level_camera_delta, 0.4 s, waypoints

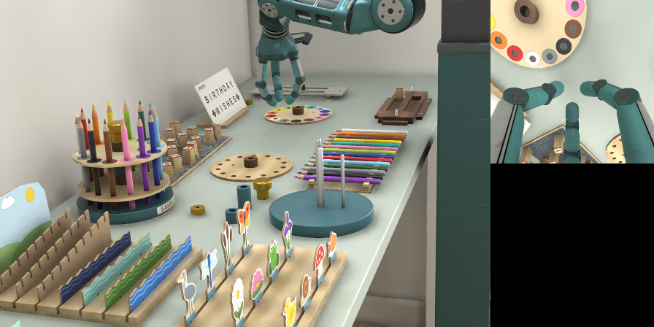R 53 441 1813, 3 100 1, 11 1 -99, 25, tips 0 -21 153, 18 10 152, -18 10 152. Base. Camera 515, -2 31 95, 100 6 0

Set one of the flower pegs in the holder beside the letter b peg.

R368504394498445502499t500501500i500500500m500500500 B500500500
